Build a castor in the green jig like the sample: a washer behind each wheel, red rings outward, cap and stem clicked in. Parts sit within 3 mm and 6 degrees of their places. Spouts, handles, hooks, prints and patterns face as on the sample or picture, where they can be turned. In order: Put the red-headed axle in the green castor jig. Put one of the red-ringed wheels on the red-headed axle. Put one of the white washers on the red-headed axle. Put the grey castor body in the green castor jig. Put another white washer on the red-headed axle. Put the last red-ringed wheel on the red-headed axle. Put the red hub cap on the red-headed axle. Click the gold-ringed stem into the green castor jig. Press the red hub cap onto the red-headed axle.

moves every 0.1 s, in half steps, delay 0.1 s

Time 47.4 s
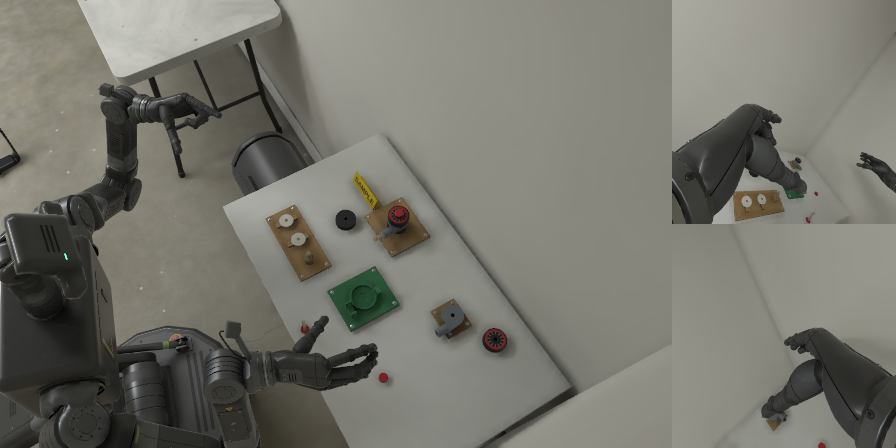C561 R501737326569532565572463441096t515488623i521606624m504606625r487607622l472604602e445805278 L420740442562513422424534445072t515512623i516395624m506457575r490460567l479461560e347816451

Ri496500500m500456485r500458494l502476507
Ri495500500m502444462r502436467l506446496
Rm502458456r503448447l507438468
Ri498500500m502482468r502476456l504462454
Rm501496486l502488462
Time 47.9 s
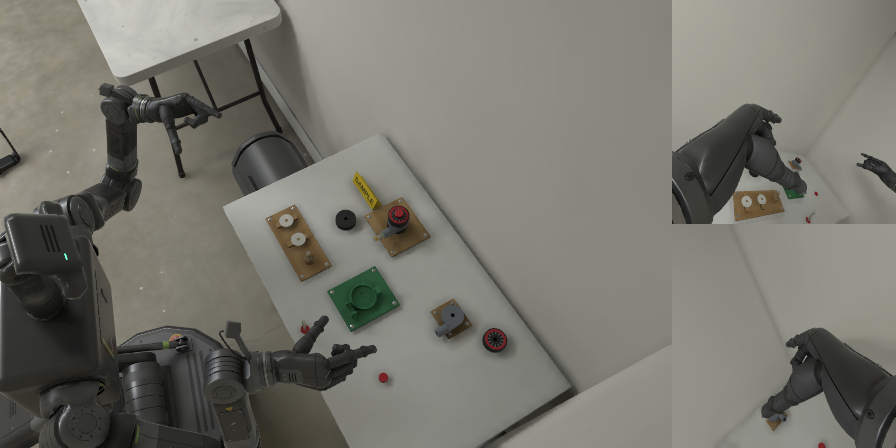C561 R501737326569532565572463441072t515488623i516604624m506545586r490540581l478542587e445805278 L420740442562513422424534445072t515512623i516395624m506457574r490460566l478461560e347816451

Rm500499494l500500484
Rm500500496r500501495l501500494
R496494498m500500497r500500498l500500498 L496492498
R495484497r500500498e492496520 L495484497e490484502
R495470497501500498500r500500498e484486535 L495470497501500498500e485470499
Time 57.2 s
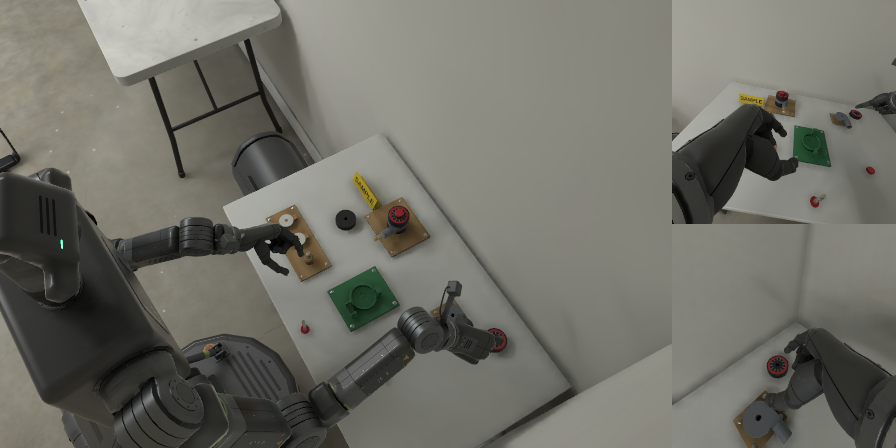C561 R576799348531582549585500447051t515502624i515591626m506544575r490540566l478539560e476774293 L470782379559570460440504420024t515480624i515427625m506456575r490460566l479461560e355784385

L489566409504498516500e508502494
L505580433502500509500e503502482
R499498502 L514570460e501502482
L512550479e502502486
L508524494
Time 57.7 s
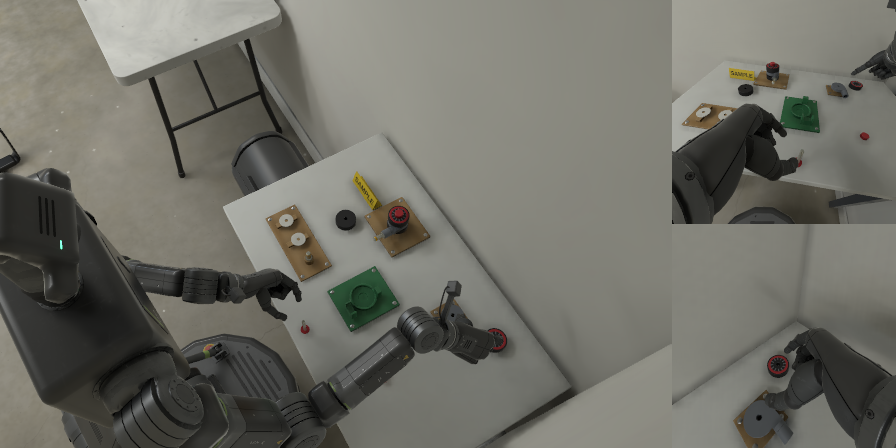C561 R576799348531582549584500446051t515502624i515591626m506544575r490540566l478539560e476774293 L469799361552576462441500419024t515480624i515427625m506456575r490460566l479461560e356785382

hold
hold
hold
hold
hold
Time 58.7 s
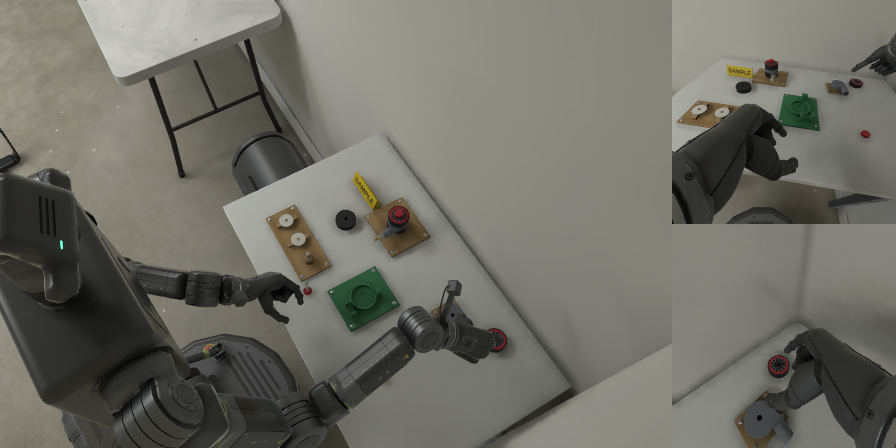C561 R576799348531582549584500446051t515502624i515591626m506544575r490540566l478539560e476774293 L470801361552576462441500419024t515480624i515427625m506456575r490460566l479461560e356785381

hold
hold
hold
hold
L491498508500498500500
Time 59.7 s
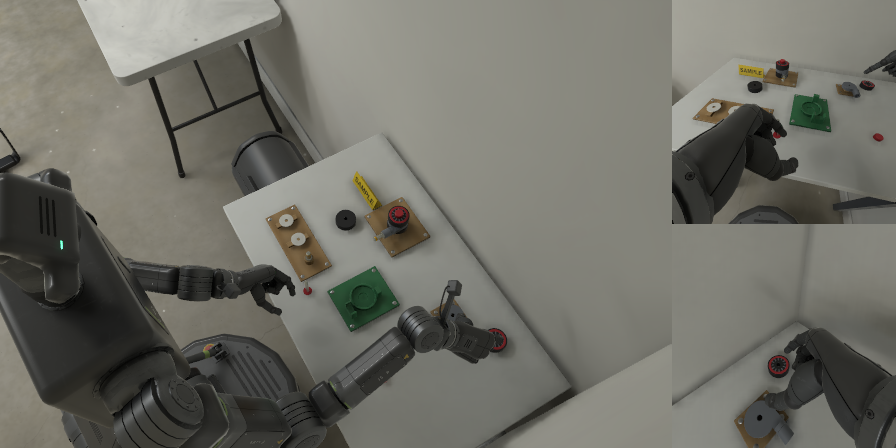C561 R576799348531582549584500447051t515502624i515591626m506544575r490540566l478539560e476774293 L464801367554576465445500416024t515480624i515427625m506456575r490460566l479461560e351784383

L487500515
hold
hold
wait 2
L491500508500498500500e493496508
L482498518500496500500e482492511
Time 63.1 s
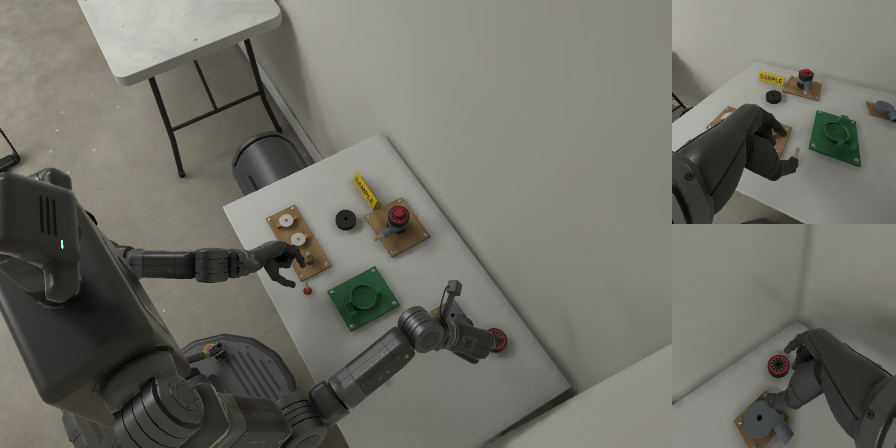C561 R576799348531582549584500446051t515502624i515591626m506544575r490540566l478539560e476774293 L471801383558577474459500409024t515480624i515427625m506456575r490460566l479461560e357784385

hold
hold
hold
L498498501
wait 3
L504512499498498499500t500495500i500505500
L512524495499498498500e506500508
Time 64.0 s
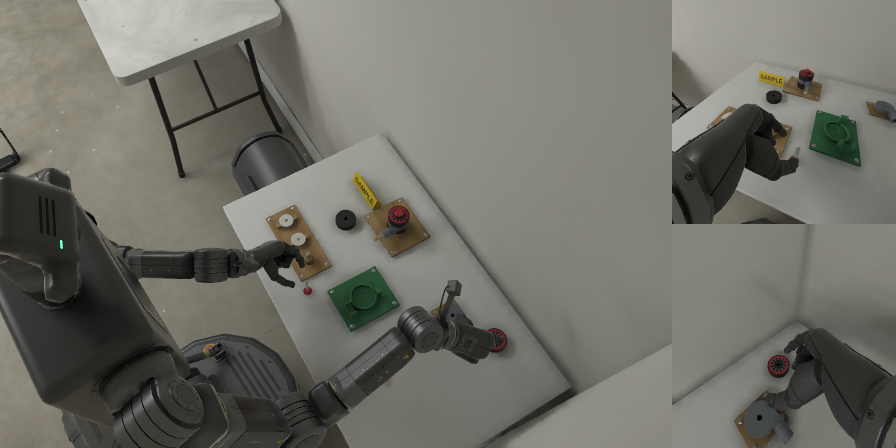C561 R576799348531582549584500446051t515502624i515591626m506544575r490540566l478539560e476774293 L471801383559577474459500409024t515480624i515427625m506456575r490460566l479461560e356784386

L514526494t500495500e512500516
L514520494t500495500i500505500e515500519
L512516495t500496500i500505500e514500508
L512514495t500496500i500505500
L509512496t500496500i500505500
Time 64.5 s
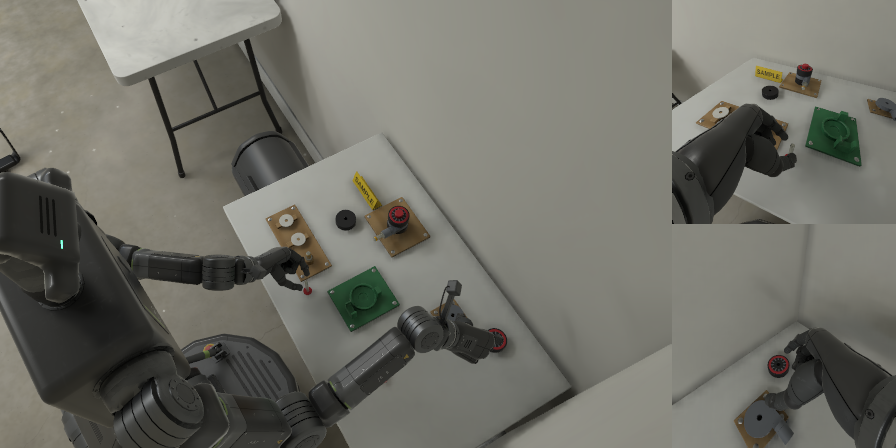C561 R576799348531582549584500446051t515502624i515591626m506544575r490540566l478539560e476774293 L475807382559576474460500408012t515472624i516435625m506456575r490460566l479461560e359784388

L507510496t500496500i500505500
Lt499496500i500505500
Lt499495500i500505500
Lt500495500i501505500
Lt500495500i501506500
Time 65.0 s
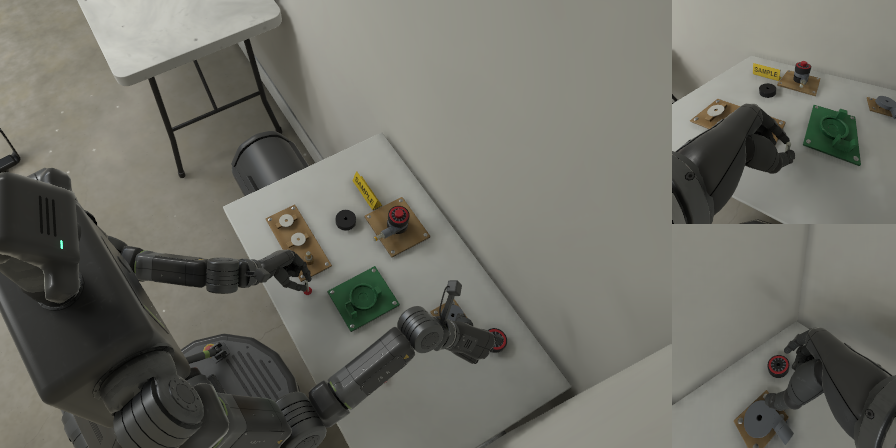C561 R576799348531582549584500446051t515502624i515591626m506544575r490540566l478539560e476774293 L476809381560576474460500408002t515466625i516442626m506456575r490460566l479461560e360785387

Lt500495500i501506500
Lt500498499i500502499
Lt501494498i501506497m500500498r500499499l500499499
Lm500500497r500500497l500500497
Lt501490498i501508497m500500497
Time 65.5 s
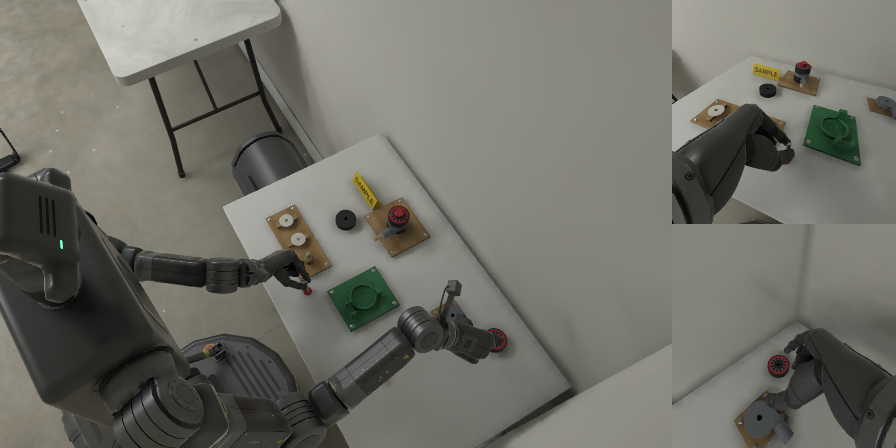C561 R576799348531582549584500446051t515502624i515591626m506544575r490540566l478539560e476774293 L476809381559576474460500408000t515464625i516445626m506456573r490460565l479461558e360785387

L501490502m500500497r500500497l500500497
L504472501m500500497r500500497e511500512
L526458497e543498525
L561456491m500500497r500499498l501499498e580498519
L596460486e609496499
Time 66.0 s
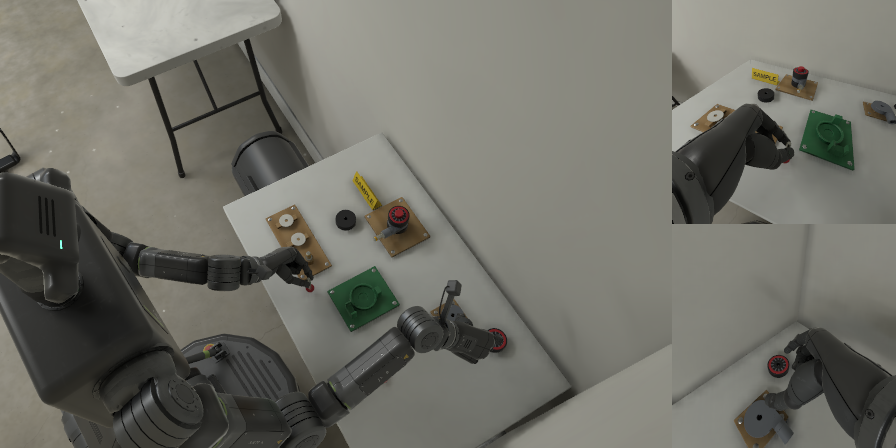C561 R576799348531582549584500446051t515502624i515591626m506544575r490540566l478539560e476774293 L482802380560576474460500408000t515463625i516445626m506456569r490460561l479460555e368784390

L611466483
L613478483m500500498r500499499l500499499
L611492483e610474495
L587510486502502501500e591468518
L552526494e557474531
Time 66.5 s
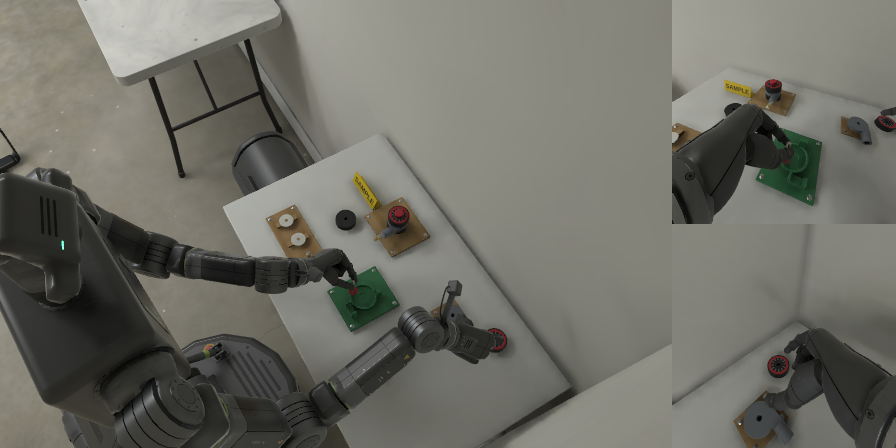C561 R576799348531582549584500446051t515502624i515591626m506544575r490540566l478539560e476774293 L509799376559576474459500409000t515463625i516445626m506456566r490459559l479459553e396780388

L521528500500500500500e526486524
Le509494513
hold
hold
hold
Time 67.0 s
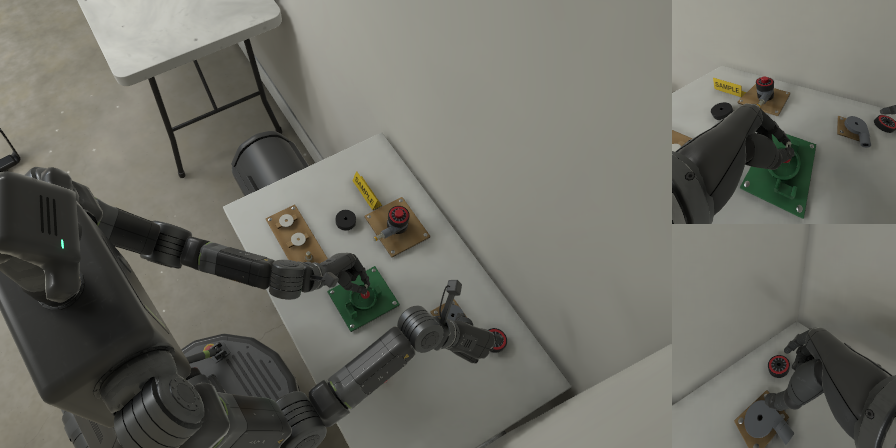C561 R576799348531582549584500447051t515502624i515591626m506544575r490540566l478539560e476773293 L512803376559576474459500409000t515463625i516445626m506456566r490458559l479459553e399778391

L496502501498500501500
L491506502496500501500
L491510502496500501500
L493512502
L496512501
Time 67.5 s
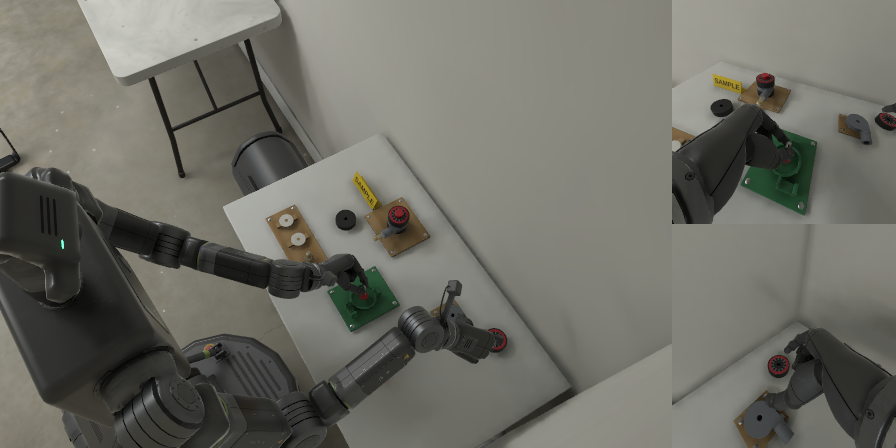C561 R576799348531582549584500446051t515502624i515591626m506544575r490540566l478539560e476773293 L511805376558576472459498409000t515463625i516445626m506456566r490458559l479459553e398778392

L496512501
hold
L498502499
hold
hold
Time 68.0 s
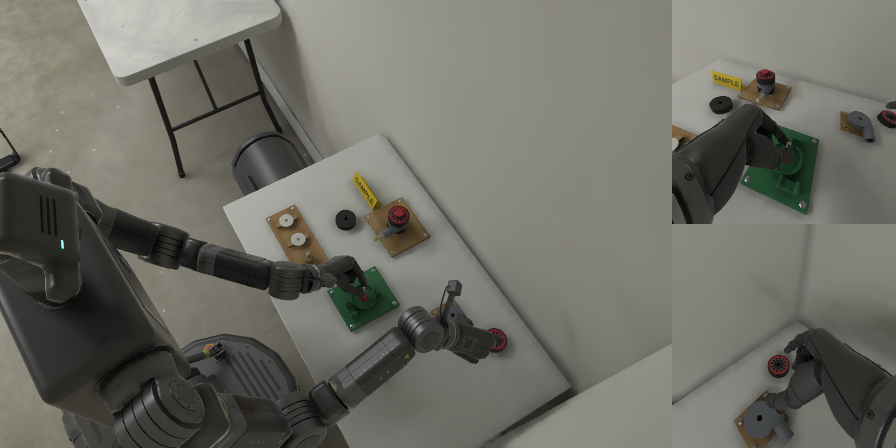C561 R576799348531582549584500446051t515502624i515591626m506544575r490540566l478539560e476773293 L511807376558576472459498409000t515463625i516445626m506456566r490458559l479459553e397778391

hold
Lt500496499i501505499
L498500501t499500500i500501500
Lt500501500i500499500
L498498501t500502500i500498500
Lt501502500i500498500
L498494499t500503500i499497500
L498494501t500507499i499492499m500500502r500500502l500500502
L495490503t500511499i499488499m500500505r500500503
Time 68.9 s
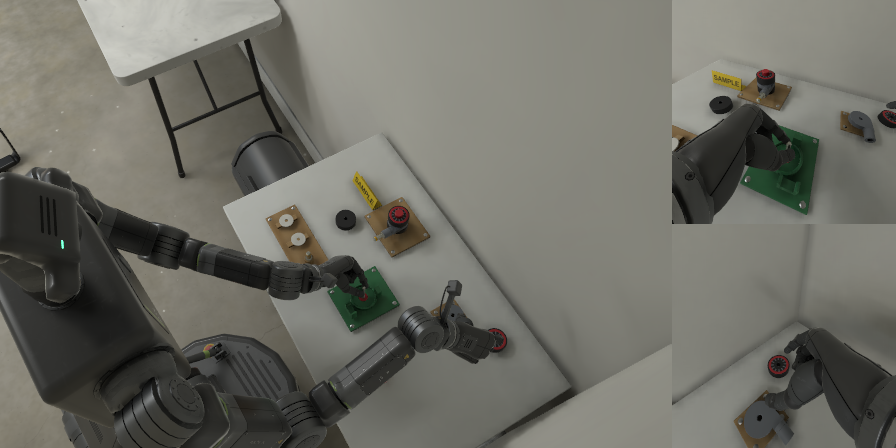C561 R576799348531582549584500446051t515502624i515591626m506544575r490540566l478539560e476773293 L511807376558576472459498409003t515467625i516442626m506456566r490458559l479459553e397778391

L488482505t500515499i499484499r500500503l501503503
L482472511t500517500i500483500m500500505r500500503l501502503
L474474538500492500500t500518500i500483500m500501503l500502503
L471482564501484502500t500517500i500483500m500500503r500500502l500500502e481502528
L470500587503480505500r500500502e482500532
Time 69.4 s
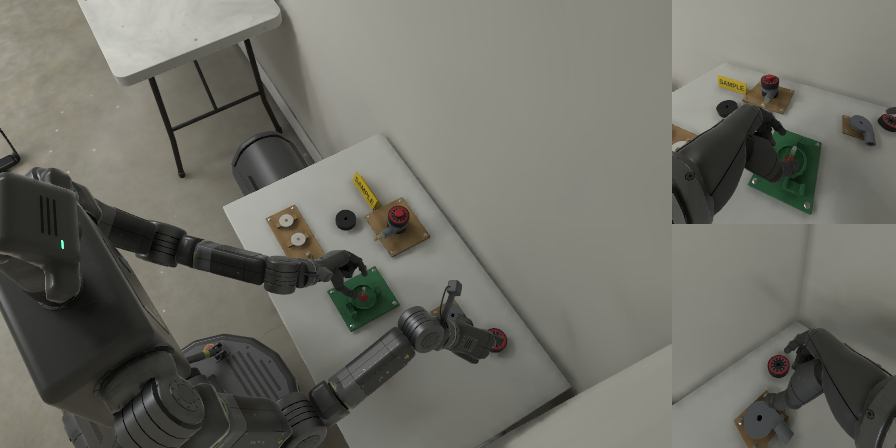C561 R576799348531582549584500446051t515502624i515591626m506544575r490540566l478539560e476773293 L508803379559576473461498408033t515486625i515420626m506457572r490459564l479461558e395779393

L475514599503478505500l500500501e482498532
L478524604501478504500r500501501l500500501e483496528
L480526605503476505500e486496525
L480524605503476505500r500501501e491494522
L478524604503476505500e493494523
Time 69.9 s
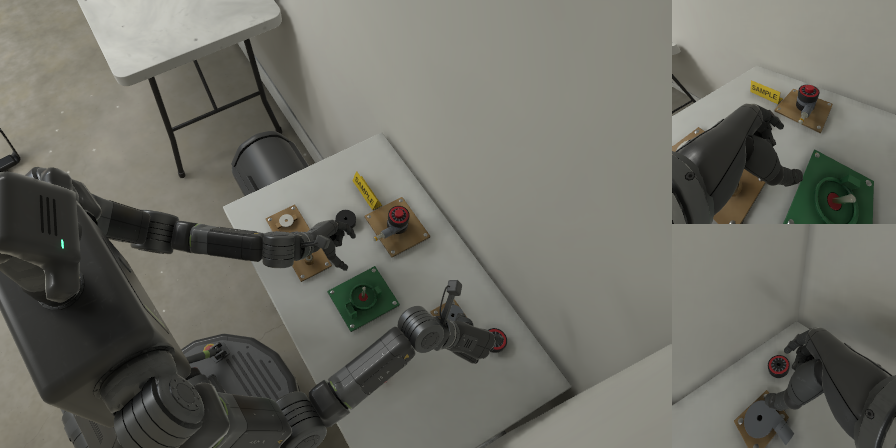C561 R576799348531582549584500447051t515502624i515591626m506544575r490540566l478539560e476774293 L502806403559579485479498402051t515498624i515409626m506456574r490459566l478461559e391778401

L479522600503476505500e496494522
L480522590503478503500e499494518
L484516568503482503500
L488510547501488502500
L493504523
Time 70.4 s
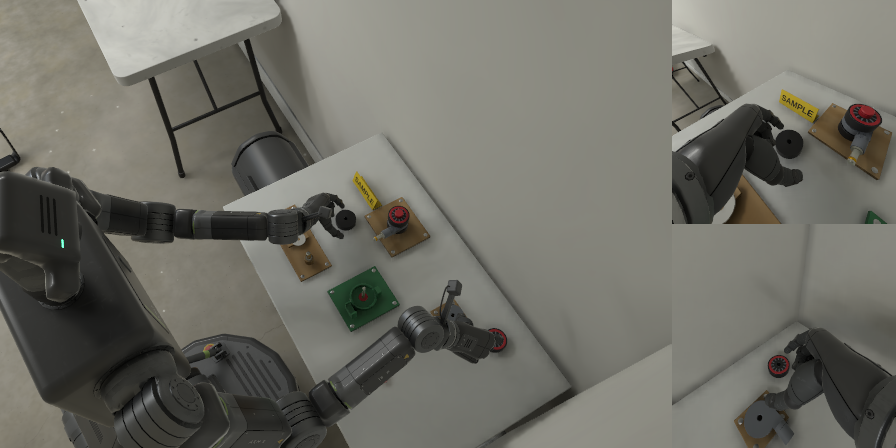C561 R576799348531582549584500446051t515502624i515591626m506544575r490540566l478539560e476773293 L497813428558582499498500400051t515498624i515409626m506456574r490460566l479461559e390777406

hold
hold
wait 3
L499496498
hold
hold
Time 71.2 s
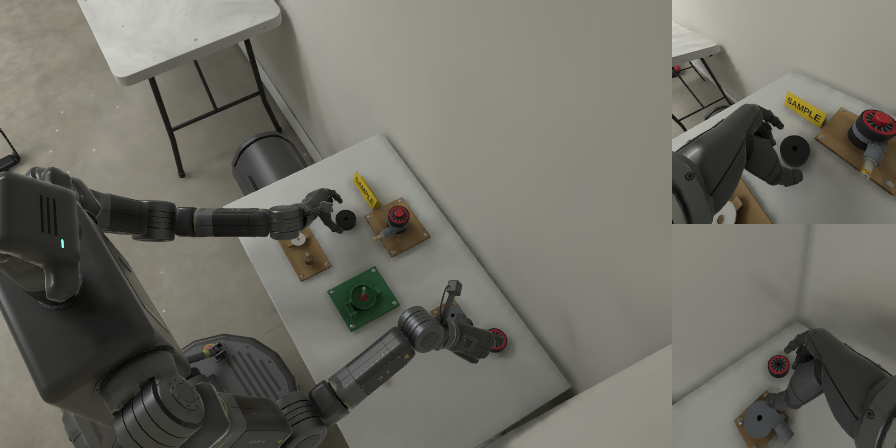C561 R576799348531582549584500446051t515502624i515591626m506544575r490540566l478539560e476774293 L497813430557582500500500400051t515498624i515409626m506456574r490460566l479461559e390777406

hold
L506514502t500495500i500504500
L514528502501498498500
L516530501t500495500i500504500
L513520500t500495500i500504500
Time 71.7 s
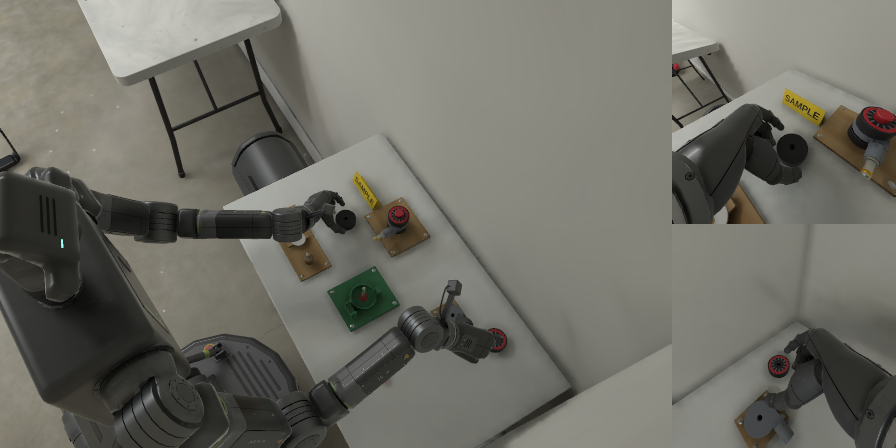C561 R576799348531582549584500446051t515502624i515591626m506544575r490540566l478539560e476774293 L499817430558582500500500400045t515494624i515412626m506456574r490460566l479461559e391777405

L506510500t500495500i500504500
L500502500i500504500
Lt500496500i500504500
Lt500496500i500505500
Li500505500
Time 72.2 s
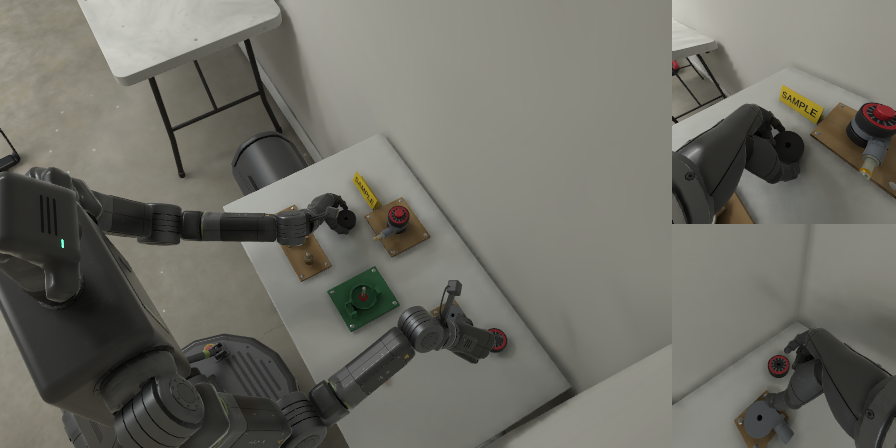C561 R576799348531582549584500446051t515502624i515591626m506544575r490540566l478539560e476774293 L500819430558582501501500400036t515488624i515418626m506456574r490460566l479461559e393776404

Lt500497500i500505500
Lt500498500i500503500
Lt501493499i501507499m500500498r500500498l500499498
Lt501488499i502511499m500500497r500500497l501500497
Lt501487498i502512498m500500497l501499497e501492517
Lt500486498i501514498m500500497r500500497l501499497e503484538
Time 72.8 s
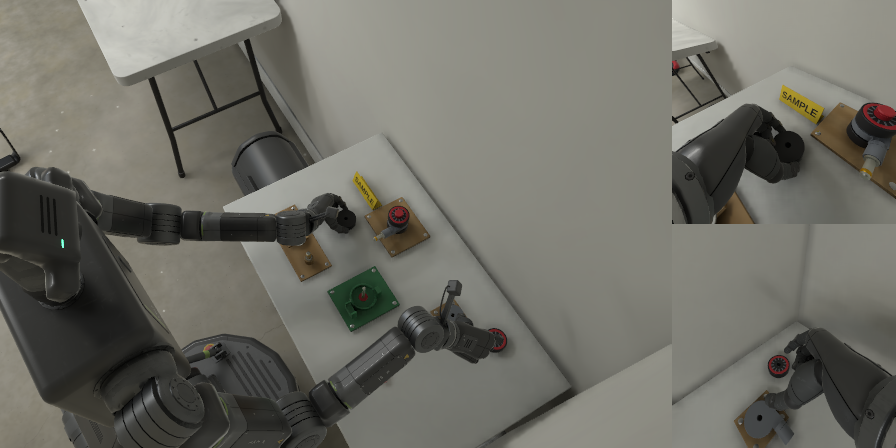C561 R576799348531582549584500446051t515502624i515591626m506544575r490540566l478539560e476774293 L500819430558582501501500400032t515486624i516421625m506456572r490460564l479461557e393776404

Lm500500497r500500497e506476552
Lm500500497l500500498e507470554
Lm500500497r500500497l500500498e510466551
L498498499e513466550
Lt501486498m500500497r500500497l500499498e516464546
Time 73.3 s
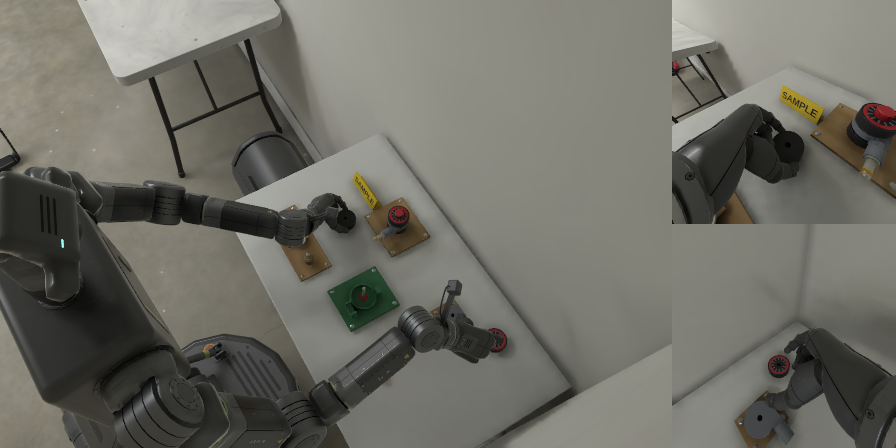C561 R576799348531582549584500446051t515502624i515591626m506544575r490540566l478539560e476773293 L500819430558581501501500400032t515486624i515422625m506456567r491460560l479460554e396769417

L498494499e515464542
L498480499m500500497r499499498l500499498e509472532
L500466492e505484518
L504452464500496500500e514496496
L512448431500492500500m500499499r500499499e530502475
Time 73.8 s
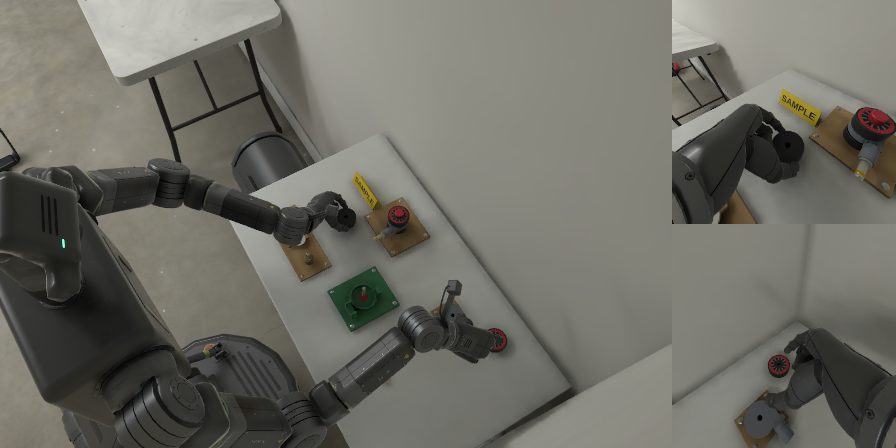C561 R576799349531582549584500446051t515502624i515591626m506544575r490540566l478539560e476774293 L501814428558582501502500400032t515486624i515422625m506456563r490459557l478459551e398763423

L517446405500490500500e549500462
L520452397499490502500e555498454
L521454394499490502500e558500444
L519458391500490500500r500498499e560500432
L519460393500488500500e559496428
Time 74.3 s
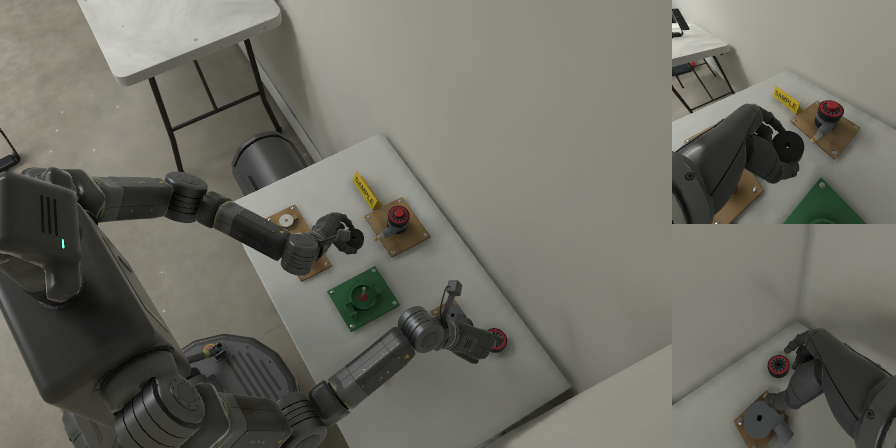C561 R576799348531582549584500446051t515502624i515591626m506544575r490540566l478539560e476774293 L505803405557582505510500400032t515486624i515422625m506455563r490458556l478459551e409763414

L519464393500488500500e567478434
L519476393500490500500e574462440
L517490401500490500500e569456443
L512500424500492500500e549470446
L506504450500494500500
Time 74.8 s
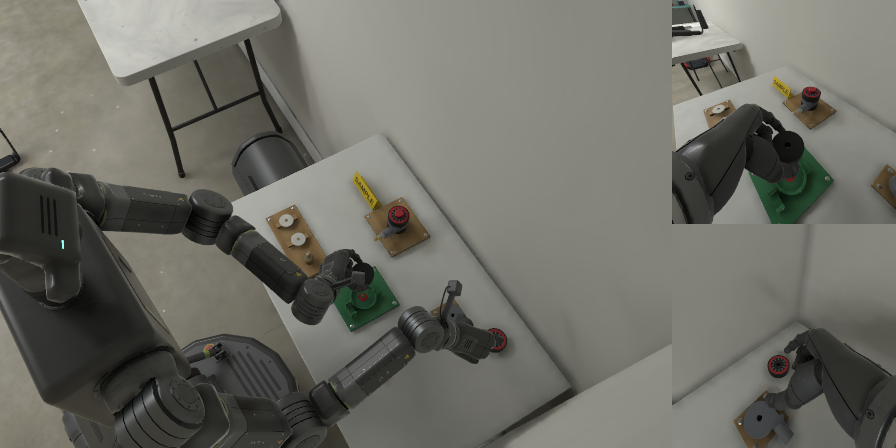C561 R576799348531582549584500446051t515502624i515591626m506544575r490540566l478539560e476773293 L510798379557582511519500402032t515486624i515422625m506455563r490457556l478459551e425757398

L503502476
hold
hold
hold
hold
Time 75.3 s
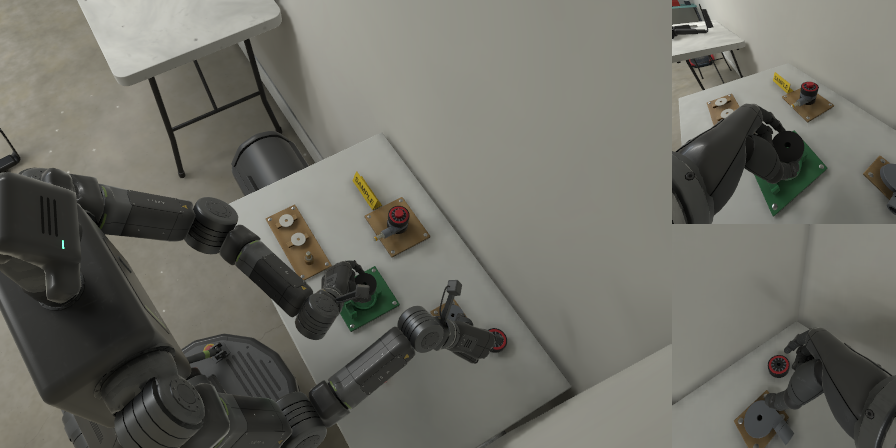C561 R576799348531582549584500446051t515502624i515591626m506544575r490540566l478539560e476774293 L511798375556582512521500402032t515486624i515422625m506455563r490457556l478459551e429756392

L496502501
L494508500
L494516500
L496522501
L498532501
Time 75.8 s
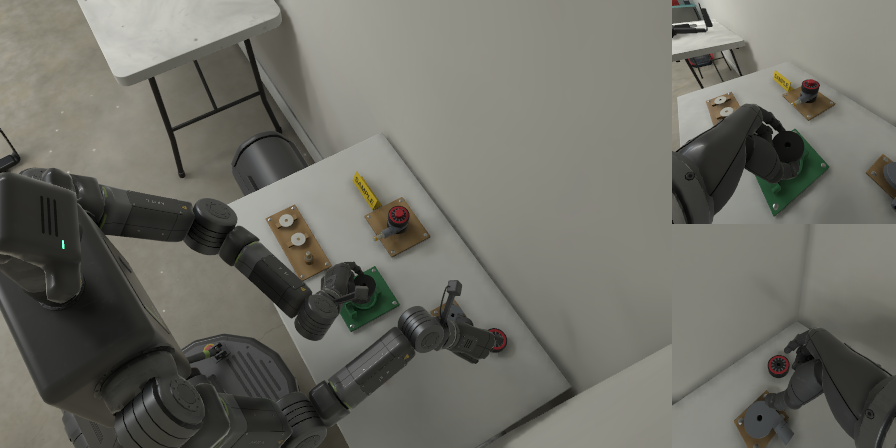C561 R576799348531582549584500446051t515502624i515591626m506544575r490540566l478539560e476774293 L511801375556582512521500402032t515486624i515422625m506455563r490457556l478459551e428757392

L498540501
L498546499
L496548499
L496540499
L498528501e501500490
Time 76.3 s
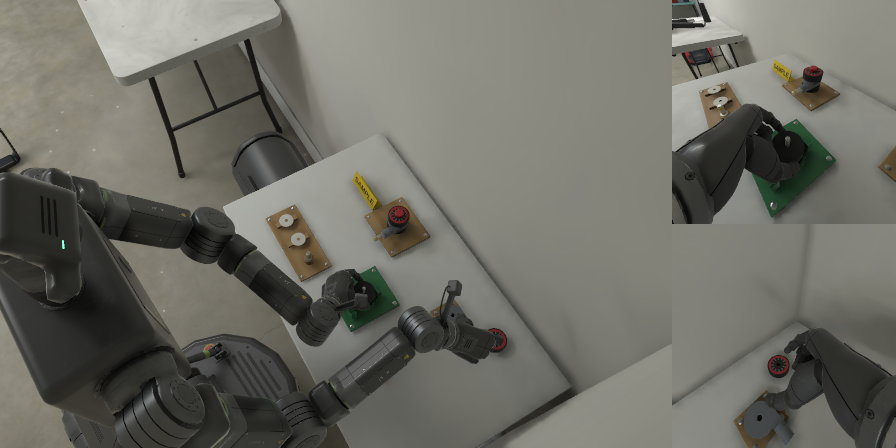C561 R576799348531582549584500446051t515502624i515591626m506544575r490540566l478539560e476774293 L511813375556582512521500402032t515486624i515422625m506455563r490457556l478459551e426760387

L498514501
L498502501
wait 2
Lt502486498
Lt502490499i501510499
L498500499t500497500i500503500
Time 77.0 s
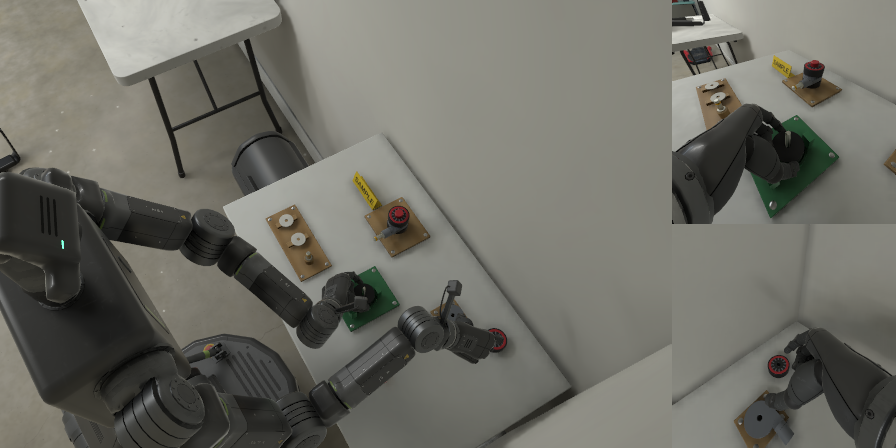C561 R576799348531582549584500446051t515502624i515591626m506544575r490540566l478539560e476773293 L511815375556582512521501402032t515485624i515422625m506455563r490457556l478459551e426760387

Lt499500500i500499500
Lt499501500i500499500
Lt500502500i500498500
L498496501t500503500i500498500
L496490501t500506500i500494500m500500502r500501501l500501501
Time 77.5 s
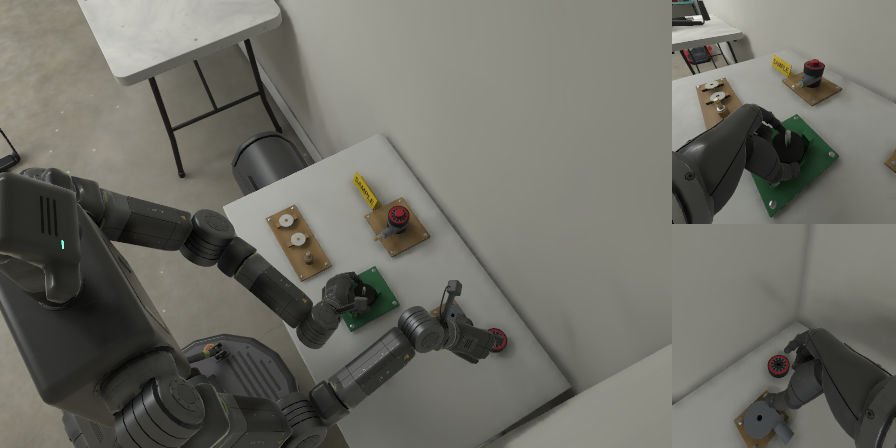C561 R576799348531582549584500446051t515502624i515591626m506544575r490540566l478539560e476773293 L511815375556582512521500402035t515487624i515419625m506455563r490457556l478459551e426760387

L492478500t500507500i500493500m500501506r500501502l501502503
L485460500i500494500r500502506l500502505
L472434504m500500506r500501504
L457416512m500500506r500503504e489496557
L439434538500502500500r500501505l501500502e471502579
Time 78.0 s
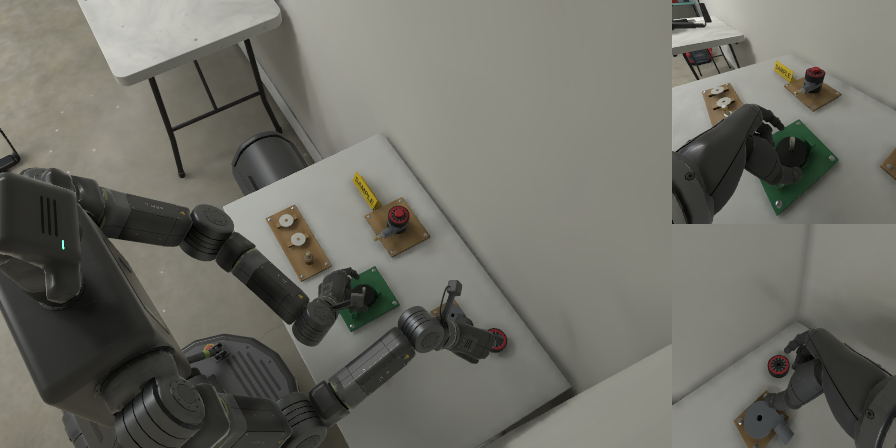C561 R576799348531582549584500446051t515502624i515591626m506544575r490540566l478539560e476773293 L508808375556582512521500402046t515495624i515412625m506456569r490459561l478461555e425760391

L423464565500504500500e449508596
L415494584500506500500m500500501l501500502e428512602
L416510588501506498500m500500501l500500502e419510597
L418516588501506498500e405514583
L417516590500506500500e393514573
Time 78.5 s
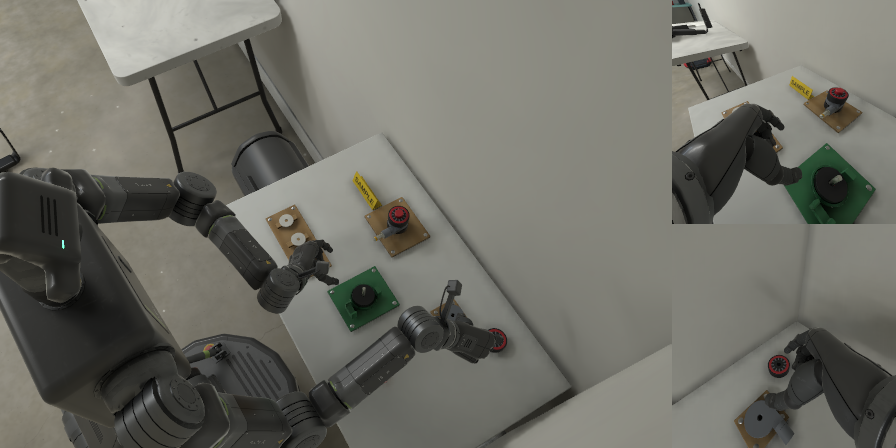C561 R576799349531582549585500447051t515502624i515591626m506544575r490540566l478539560e476774293 L491800390557582510517500401047t515495624i515411625m506456574r490460565l479461558e412761414

L417516590500506500500l500500501e391502572
L417516592e395486573
L419516591501504498500e398474570
L420518589501506498500e396466563
L425526584500506500500e401464552
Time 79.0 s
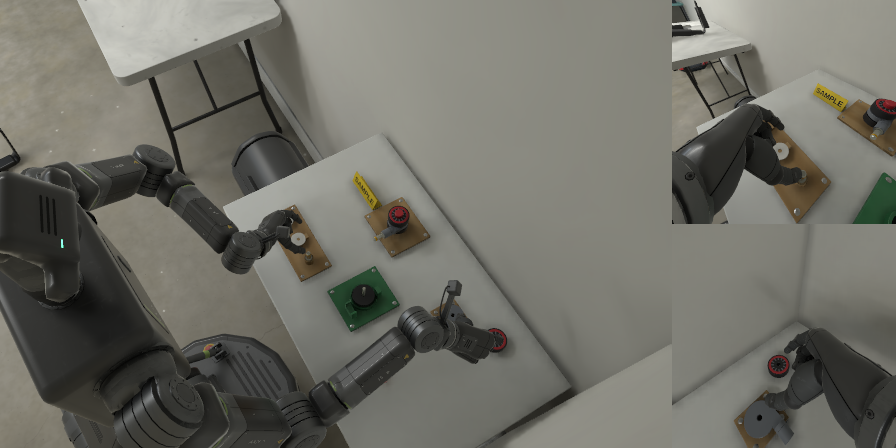C561 R576799348531582549584500447051t515502624i515591626m506544575r490540566l478539560e476774293 L470804413558581507512500401047t515495624i515411625m506456574r490460566l479461560e385760433

L436534577500506500500e413466539
L463540554500506500500e448480520
L488538528
L502522507
L502508501
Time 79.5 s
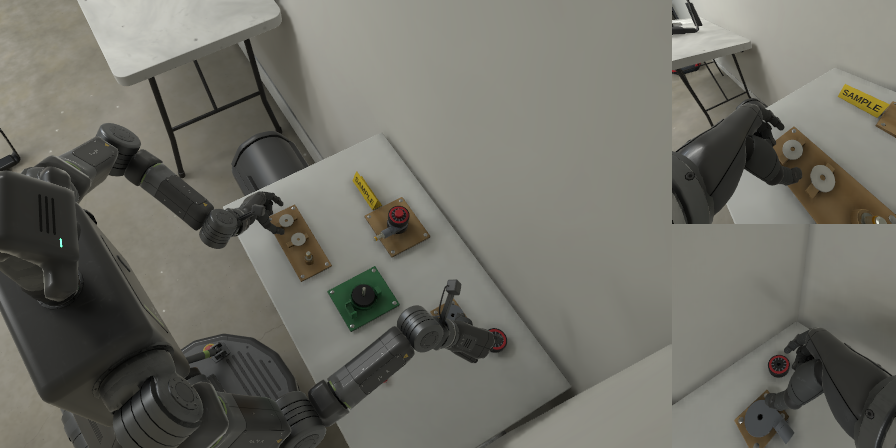C561 R576799349531582549584500446051t515502624i515591626m506544575r490540566l478539560e476774293 L458813429559581504507500400047t515495624i515411625m506456574r490460566l479461560e368754441

L501500498
hold
hold
L502504501501500498500t500495500i500505500
L504510499
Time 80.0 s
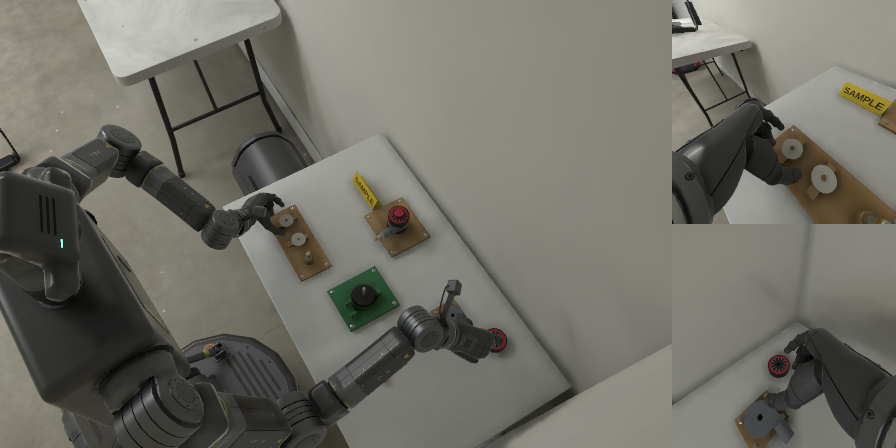C561 R576799349531582549584500446051t515502624i515591626m506544575r490540566l478539560e476774293 L459814429558581504507500400047t515495624i515411625m506456574r490460566l479461560e369755440

L506512500t500495500i500505500
L504510499t500496500i500505500
L504506499t500496500i500505500
L504506499t500496500i500505500
L504504501t500496500i500505500
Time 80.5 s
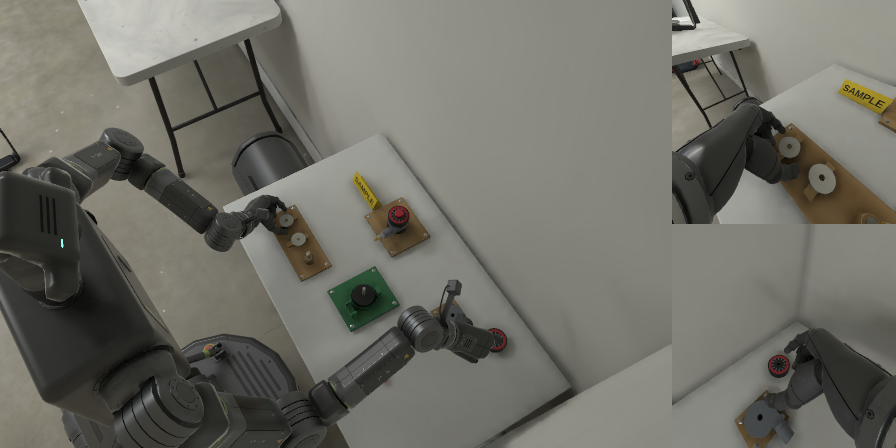C561 R576799349531582549584500446051t515502624i515591626m506544575r490540566l478539560e476774293 L460817429559581504507500400035t515488624i515420625m506456574r490460566l479461560e370756439

L502504501t500496500i500505500
Lt500496500i500505500
L501500498t500496500i500505500
Lt500496500i500505500
Lt500496500i500505500
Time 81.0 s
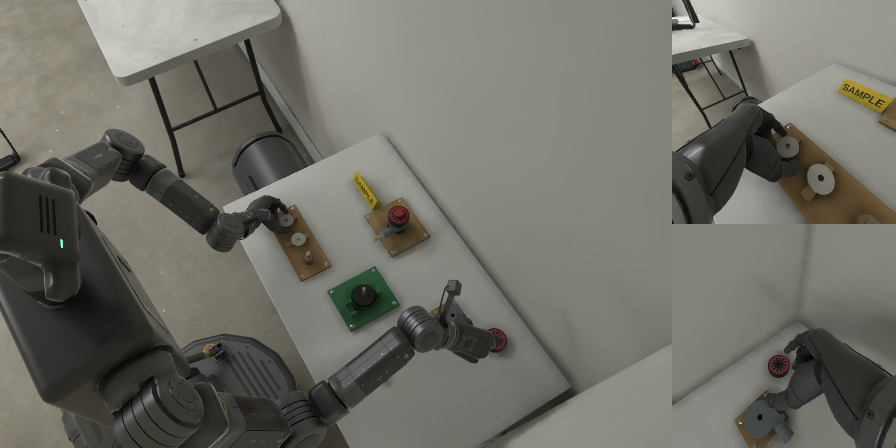C561 R576799348531582549584500446051t515502624i515591626m506544575r490540566l478539560e476774293 L461818429559581504507500400027t516483624i515427626m506456574r490460566l479461560e370757439

Lt499496500i499506500
Lt499496500i499506500
Lt499495500i499506500
Lt500497500i500505499
Lt501493499i501509498m500500498r500500498l500500498
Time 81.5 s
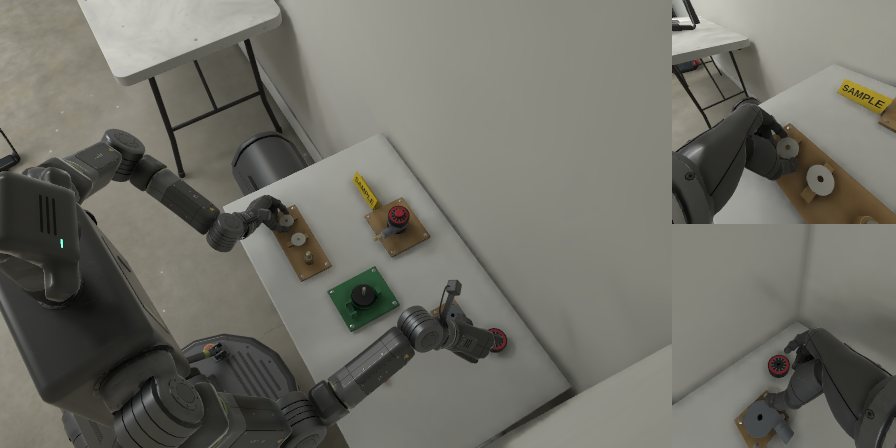C561 R576799349531582549584500446051t515502624i515591626m506544575r490540566l478539560e476774293 L461818429559580505507500400022t515480625i515430626m506456574r490460566l479461560e370757439

L499492498t501489498i502513496m500500497r500500497l501500497
L499474498m500500497
L513452485t501488498m500500497r500500497l501499497e514490508
L537440461t501491499i501507499m500500497r500500497e542498498
L558444436t500492499i500506499m500500497l500500498e571512479
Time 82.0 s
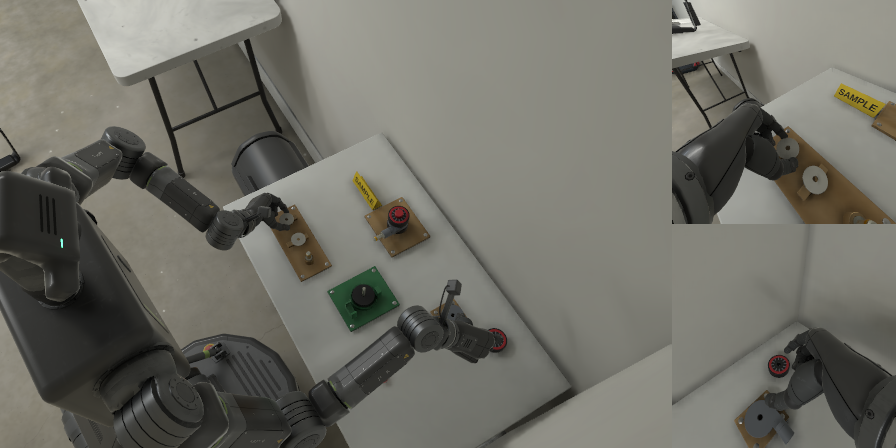C561 R576799349531582549584500446051t515502624i515591626m506544575r490540566l478539560e476774293 L464810426559581504507500400021t515480625i515433625m507456570r490460561l479460555e374756439

L573460421m500500497r500499498l500500498e588524461
L582472413t500493499l500499499e599528448
L582476412e599524439
L580476411e599516433
L580478411e596510430
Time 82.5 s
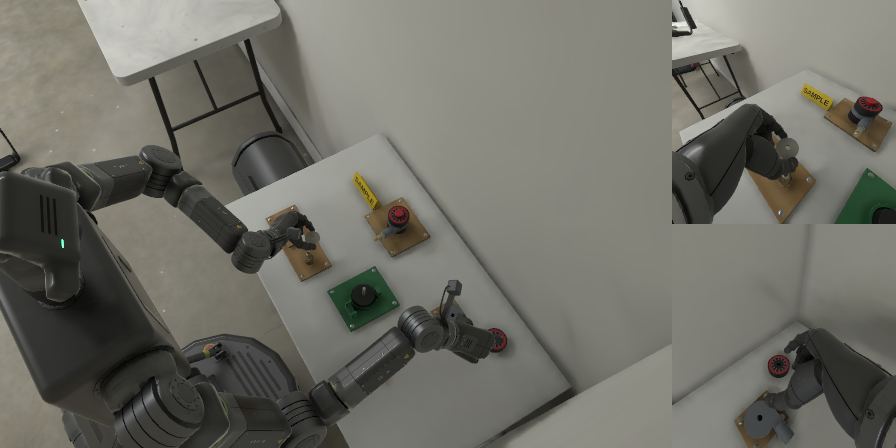C561 R576799348531582549584500446051t515502624i515591626m506544575r490540566l478539560e476773293 L484803405559581504508500400021t515479625i514432626m507456567r491459559l479459554e397761426

L580478411e591504424
L580478411e588498420
L578484412e582492413
L577496416e574490411
L565502427i501508499r499499500e559488419
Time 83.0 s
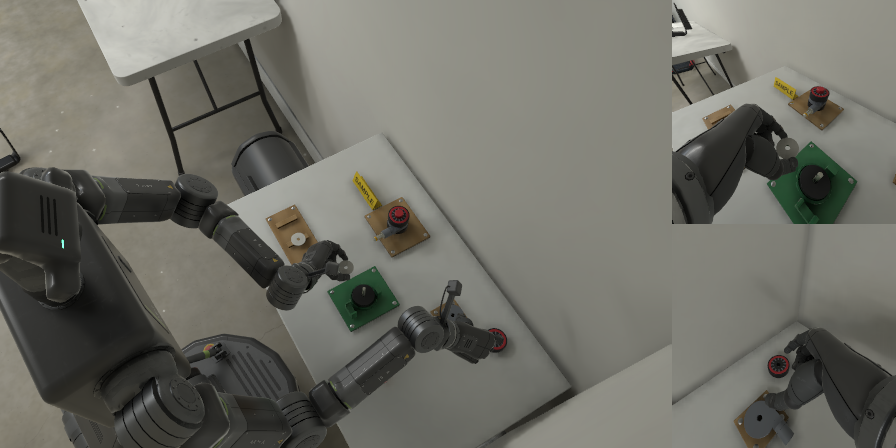C561 R576799348531582549584500446051t515502624i515591626m506544575r490540566l478539560e476774293 L502799385559581505508500400021t515479625i514432626m507456567r491459559l479459554e415761410

L544506448t501491498i502509498m500500499r499499499
L524504469t501490498i502511498m500500498l500500499
L508502488t500491499i501509498m500499498r500499498l500500498
L501500498t500493499i500507498l500500499
Li501507498m500500501r500499500
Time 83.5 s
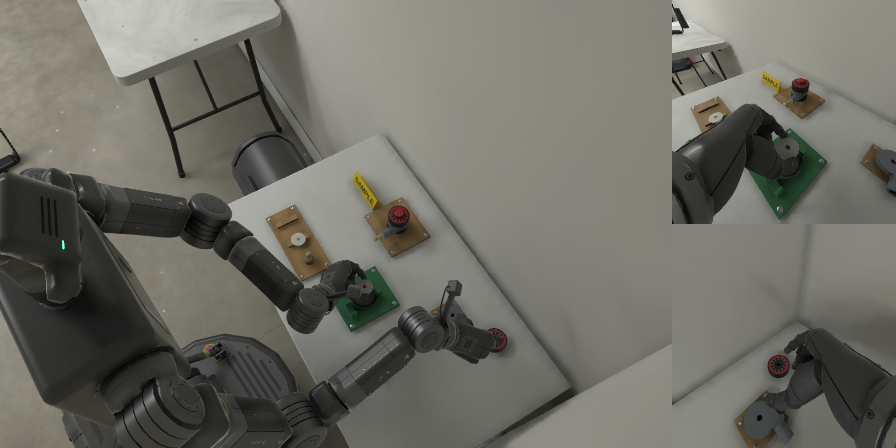C561 R576799348531582549584500446051t515502624i515591626m506544575r490540566l478539560e476774293 L511801375559581505508500400021t515479625i515432626m507455565r490458558l478459553e424759397

Lt501493499r500500501l500500501
Li501507499
L496502501
L495508503
L494516505
